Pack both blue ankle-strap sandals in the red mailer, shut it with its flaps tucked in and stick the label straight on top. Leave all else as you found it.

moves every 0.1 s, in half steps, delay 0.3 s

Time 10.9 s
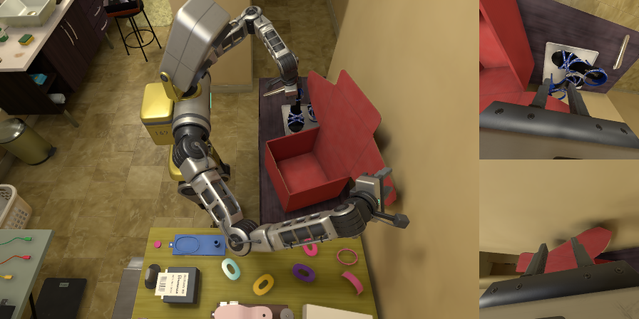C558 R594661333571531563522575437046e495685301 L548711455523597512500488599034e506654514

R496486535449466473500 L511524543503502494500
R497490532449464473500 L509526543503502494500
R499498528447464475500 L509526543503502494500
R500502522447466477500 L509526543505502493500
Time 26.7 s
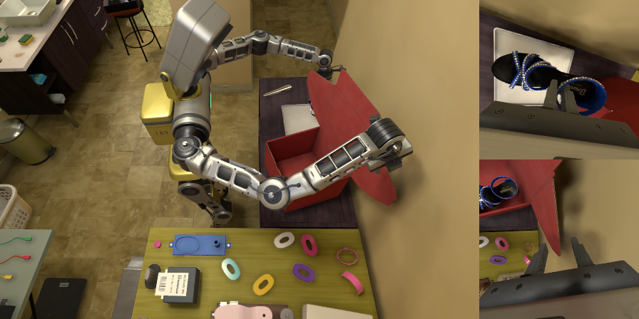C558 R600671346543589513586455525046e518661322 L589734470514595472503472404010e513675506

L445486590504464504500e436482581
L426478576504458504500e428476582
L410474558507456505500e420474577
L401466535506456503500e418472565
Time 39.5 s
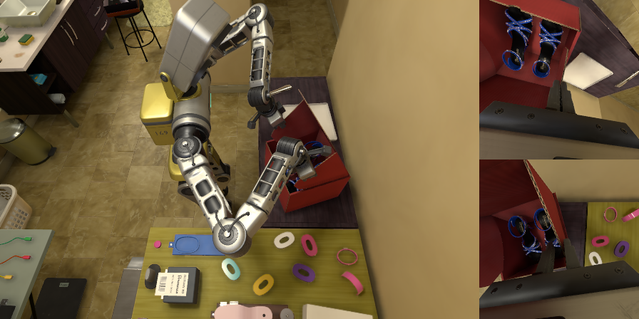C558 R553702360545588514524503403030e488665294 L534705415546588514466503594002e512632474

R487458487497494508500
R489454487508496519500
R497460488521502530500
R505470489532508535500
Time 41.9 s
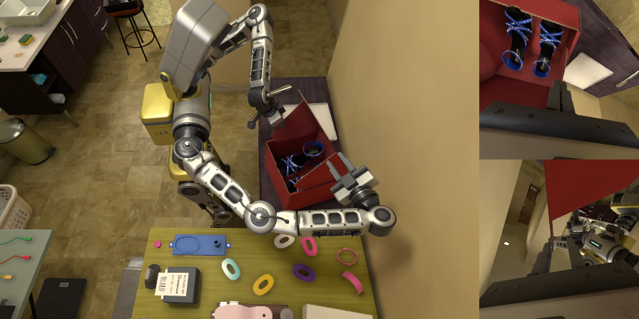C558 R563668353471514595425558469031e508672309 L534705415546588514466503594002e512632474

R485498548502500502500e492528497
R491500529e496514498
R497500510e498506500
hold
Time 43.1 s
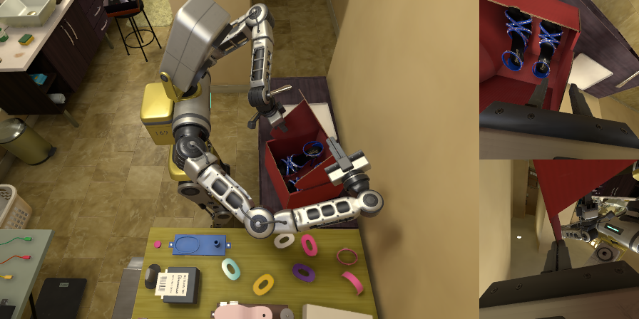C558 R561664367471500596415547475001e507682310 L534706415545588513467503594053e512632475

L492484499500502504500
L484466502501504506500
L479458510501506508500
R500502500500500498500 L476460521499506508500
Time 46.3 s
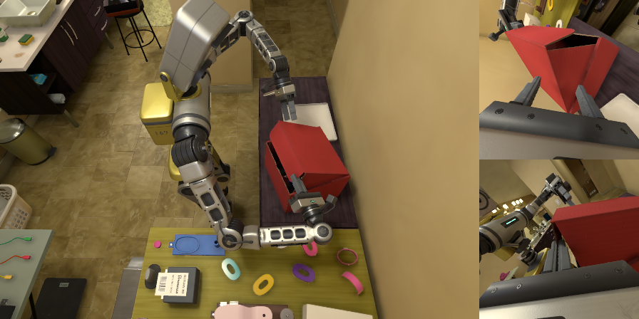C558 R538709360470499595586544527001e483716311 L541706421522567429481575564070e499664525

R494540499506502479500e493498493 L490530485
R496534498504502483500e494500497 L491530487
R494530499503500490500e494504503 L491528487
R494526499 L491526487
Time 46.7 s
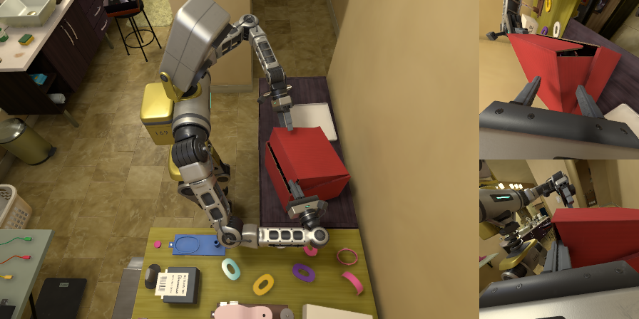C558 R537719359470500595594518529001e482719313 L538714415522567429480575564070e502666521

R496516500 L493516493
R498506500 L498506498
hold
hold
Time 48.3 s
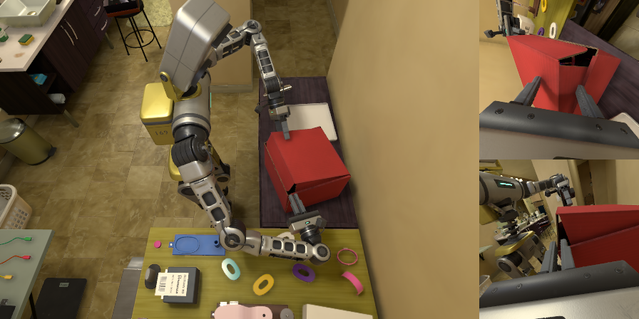C558 R538726348471500596595510529009e484713309 L536722411522567429481574564069e505671518

R514486497494514501527 L498502502510500503500
R525470489490528503500 L496502504521498508500
R528458483490538503500 L495506509527498509500
R530456479490542505500 L491510511527500509500
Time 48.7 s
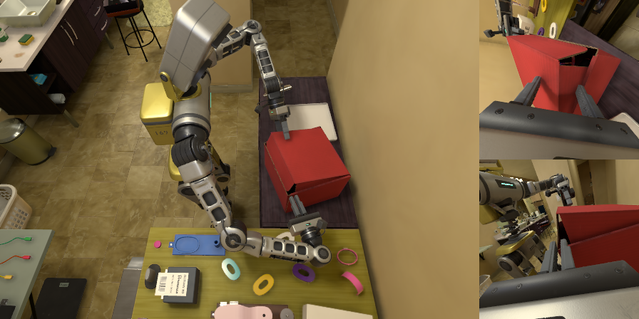C558 R539725347472500596596510528009e485712309 L536722411522567429480574564069e505671518

R529458475491544509500 L491522511521500508500e514476480
R527462471493544513500 L489532507515500504500
R522468465494542515500e443484476 L492534505508500501500
R518470458496542517500e444498488 L494532503
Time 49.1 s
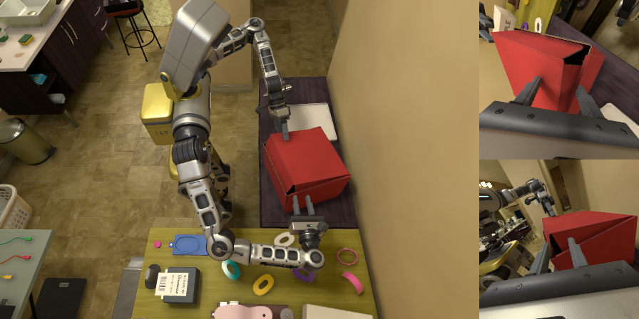C558 R545717343500507600599515499036e476708301 L535723413518580443476559577070e508665513

R509476455498540522500e442490486 L496530500
R501480452501536526500 L496528500
R493482450501534530500 L498526500
R483486452502530534500 L500524500
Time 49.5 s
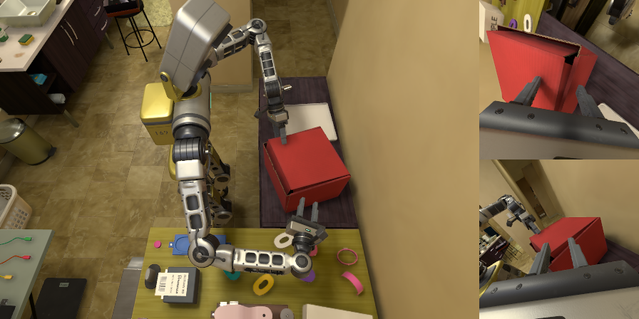C558 R549710335530513595591526468036e463704296 L533730414517583447475555579070e510665511

R471490455502526536500 L500516498
R463494458502522540500 L500504500502500502500
R456494460502516542500 L498482500
R448494465500512542500 L498460500
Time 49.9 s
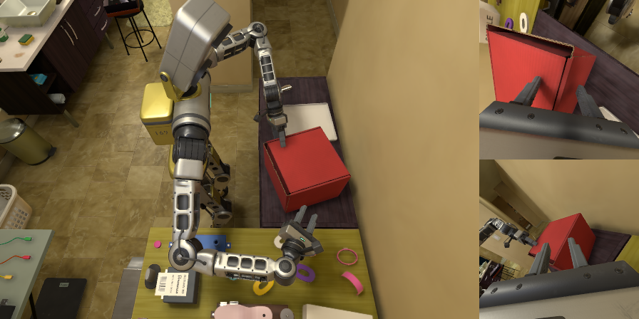C558 R547706325548522585572545448036e451698292 L533735414517583447475555579070e510669511

R440494470499508544500 L498446502
R435494477499506546500 L498438504
R430494483499502546500 L498438504e491458509
R426492488497500545500e480498504 L498440502
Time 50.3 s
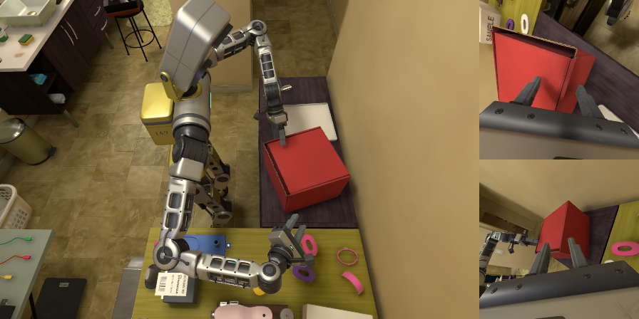C558 R536705317549536579548565441036e441694291 L532730414516584448475554580070e510667511

R431492491496498541500e488506505 L498446502
R441492494495496533500e494508505 L498454502
R466496498498496520500e498506502 L500474500
R488498499
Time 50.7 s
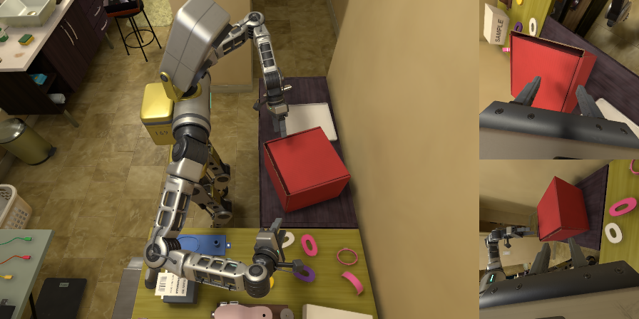C558 R521703313536552578523576439036e435692292 L532717415516584448475554580070e508659512

L500500500
hold
L500500500 B499500499
B498500492
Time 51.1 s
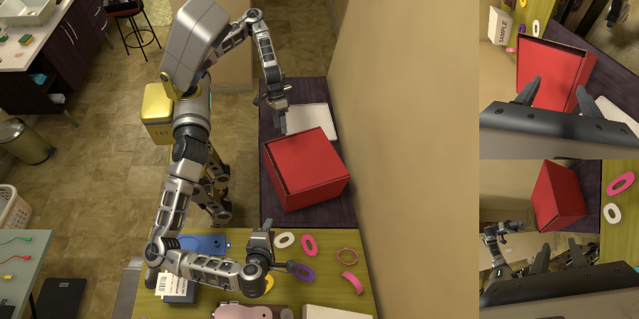C558 R515702313528557578514577438036e434693292 L532712415516584448475554580070e508656513

B496500480
B493500465
R498500498 B490501451
R496500498500502500500 L498500498 B488501441
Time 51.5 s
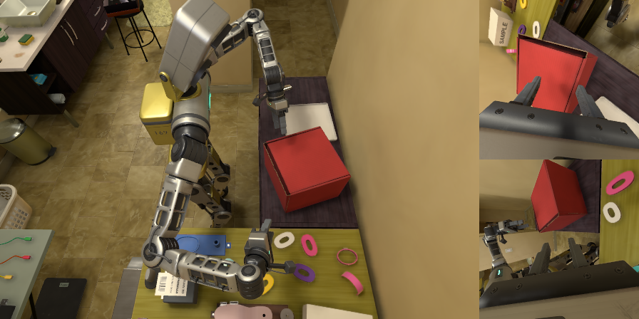C558 R513702312529557577514577438036e433693292 L531712413515584448476554580070e508656512

B487501433
L500500498 B486501428
R500500498 B486501426
B486501428
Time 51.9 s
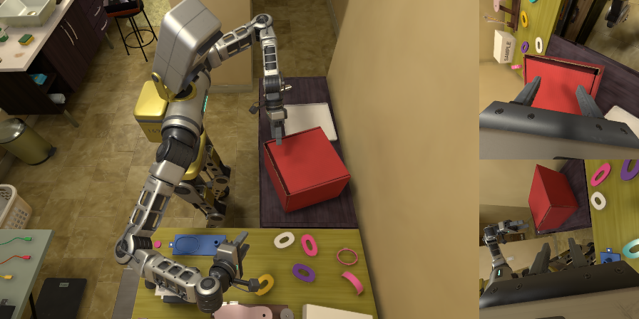C558 R492702301541556572504577437036e413693294 L526712399507584446488554583070e517656502

B487501433
B488500441
B490500452
B493500464
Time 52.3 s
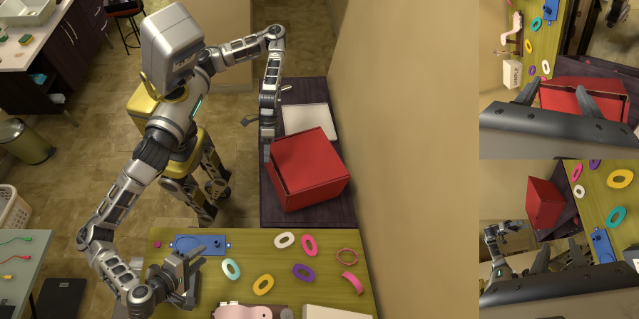C558 R460702292555556561490577438036e381693303 L514712380495584446507554584070e528656483

R502500502 L502500502 B496500478
R504500502
L502500502
hold
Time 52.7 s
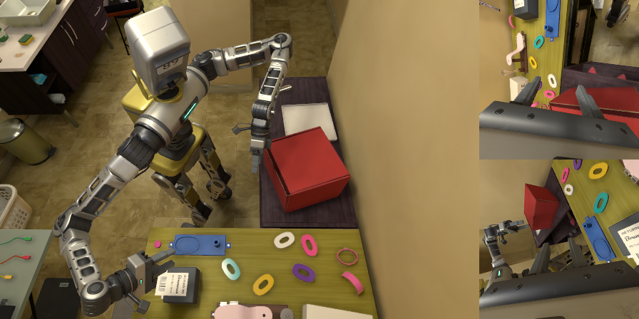C558 R439702291563556553482577439036e361693313 L505712371488584447518554582070e532656469

R502500500
hold
hold
R486512498504506498500 L509512511502488500460
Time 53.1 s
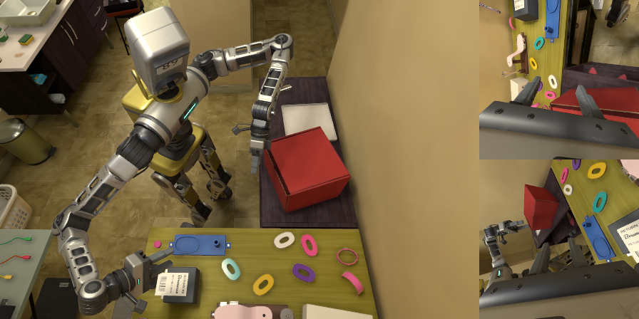C558 R439702291563557553481577439036e359693314 L505712371488584447518554582070e533656468

R469526493508514495500 L519526524504474498460
R455538489510520495500 L524534534506466497460
R448544485512524495500 L524536536508464497470
R446550482513526495500 L526538537508462497500
R446552482515526494500 L528540537506462497500
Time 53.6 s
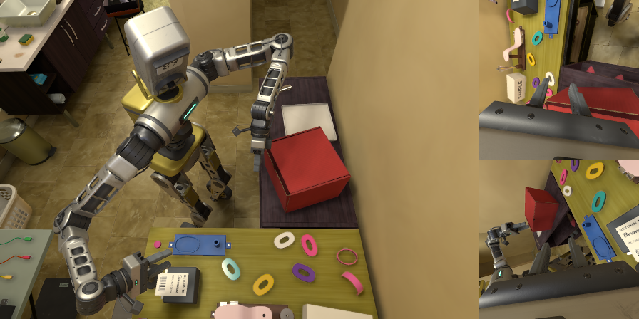C558 R436705290567554551480579443036e357696317 L507715373493585447511553584030e533656469

R448556481516526496500 L528544535506464497500
R450558481514526499500e486516540 L527548529506466497500e504518502
R451560479514526499500e490512535 L528550515504478500500
R452560481516526498500 L526546503502492500500
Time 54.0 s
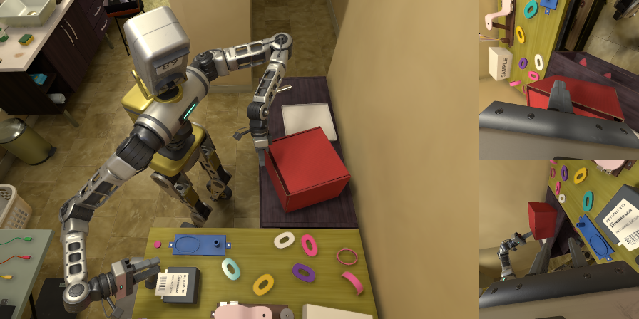C558 R425715287578546543474585455036e353703328 L512723381509587452489549586000e533659473

R456564483516526500500 L526530503
R458566482516526502500 L525510505
R460566486517524504500 L525500509
R466566487515524504500 L525498507
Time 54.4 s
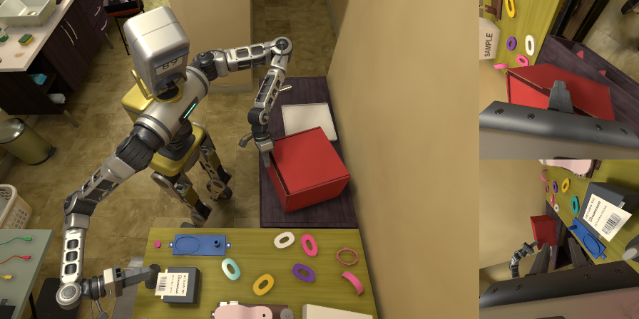C558 R414728283586540532469590471036e351706336 L518733384517588456475547585000e533663473

R473560491513522505500 L517500504500498500500
R477552494513518505500 L506500501
R481544496511514505500 L492496499
R485538496509512505500 L480488498
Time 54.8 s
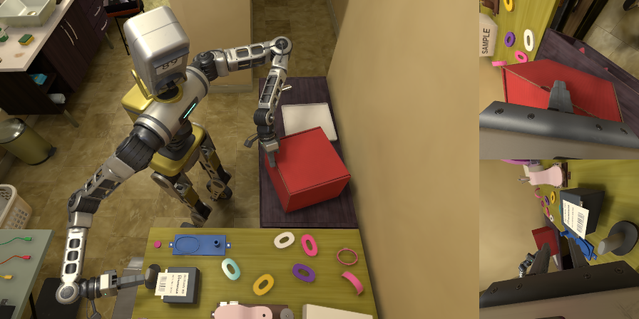C558 R405742280590539520463592488036e352710340 L523734386517588456475547585000e533664476

R492522497 L476470505
R498508498 L483454514
L492452521e491468525
L498460520
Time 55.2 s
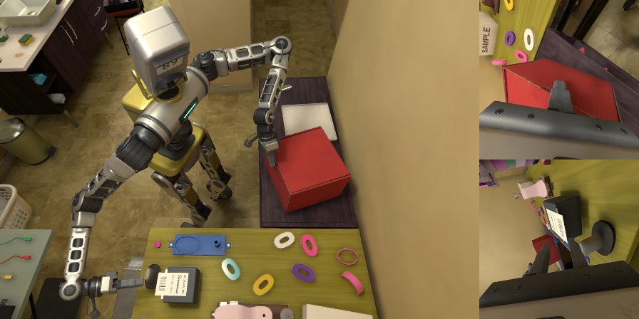C558 R401752279591540513460591500036e353712341 L522733386518588457474547585000e533664476

L501476512
L500492504
hold
hold
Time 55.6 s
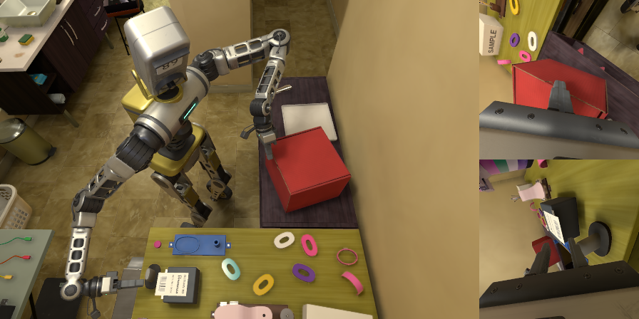C558 R401753278591540512459591501036e354713341 L520724389518588456474547584000e531658480

R514512501502496500500 L510494515
R528522501504492500500 L520488534
R534520500504490500500e516504476 L527484549
R532516501e510502481 L528482555500502500500
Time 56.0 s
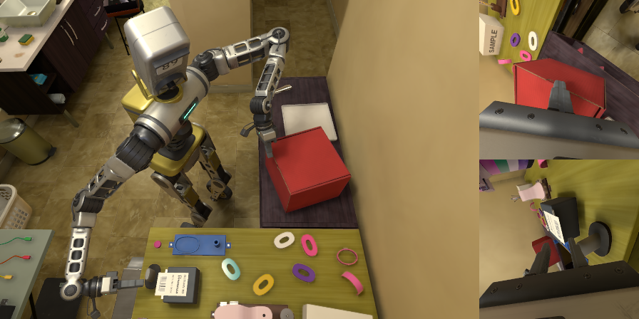C558 R401753278591540513459591501036e354713341 L520723390518588457474547585000e531658481

R532510499e509504491 L525484550
R532504499500498500500e510508497 L522488540
R532502499 L512494523
R528502499 L505498508
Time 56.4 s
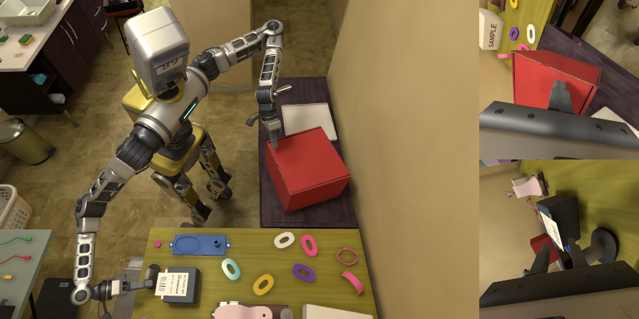C558 R408758278590540518459591501036e356714337 L526719401518588456475547585000e526658493

R516502500
R506500501
hold
hold
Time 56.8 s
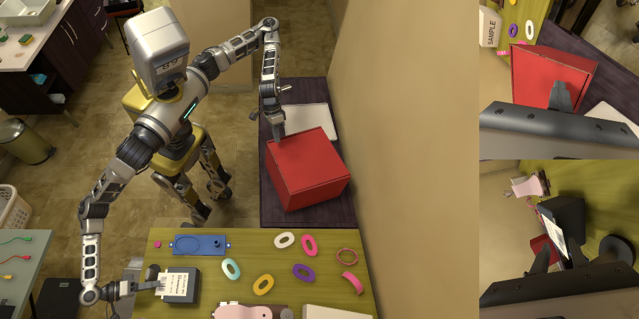C558 R414758278590540519459591500036e358715336 L528718405517588456475547585000e523658500

R500500500500502500464 L520498520
L543494542
R500498500500500500500 L560490558
R498500500 L565490563
